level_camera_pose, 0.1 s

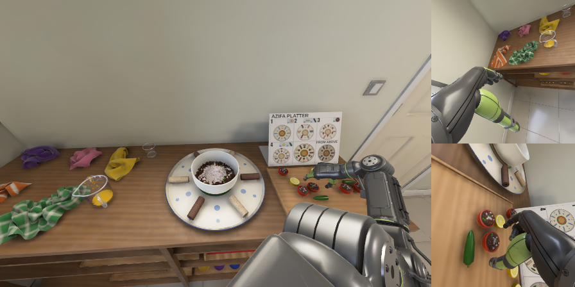R 465 547 422, 13 96 25, -89 0 46, 50, tips 15 2 124, 15 91 125, 7 43 74, -10 40 66, -21 39 60. L -511 146 -161, 0 100 0, 64 0 -77, 96, tips 15 12 123, 21 -106 124, 4 -106 125, -13 -107 122, -28 -104 102. Base. Head -40 37. Camera 614, 0 60 80, 100 0 0
R616637356513596525411500546050t500500500i500500500m500500500r500500500l500500500 L372536210500600500564500423096t500500500i500500500m500500500r500500500l500500500 B500500500 E500500

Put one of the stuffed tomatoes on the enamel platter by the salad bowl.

R617639356512596525411500546046t500505500i500494500m499500499
